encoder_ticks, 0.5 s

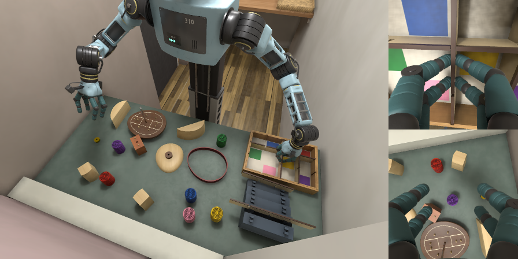R joints 24 47 -24 126 -142 94 -48, 491 -242 1174, 50 0 -87, -1 -100 0, 63, tips 19 -40 131, 19 40 131, -19 40 131, -19 -40 131. L joints -42 30 38 86 -127 72 61, 152 553 888, 2 -9 -100, -16 98 -9, 0, tips 19 8 130, 19 -7 130, -19 -7 131, -19 8 131. Torso joints 925. Base. Camera 731 388 1769, -49 -29 -82, -47 88 -3
2316,2584,1772,3484,433,3123,1501,63,19,-40,131,19,40,131,-19,40,131,-19,-40,131,1574,2389,2480,3030,606,2872,2739,0,19,8,130,19,-7,130,-19,-7,131,-19,8,131,925,0,0,2048

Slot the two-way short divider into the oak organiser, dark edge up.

2315,2584,1773,3484,433,3123,1501,64,19,-40,131,19,40,131,-19,40,131,-19,-40,131,1576,2389,2478,3028,605,2870,2739,9,19,13,130,19,-12,131,-19,-12,131,-19,13,131,925,0,0,2048
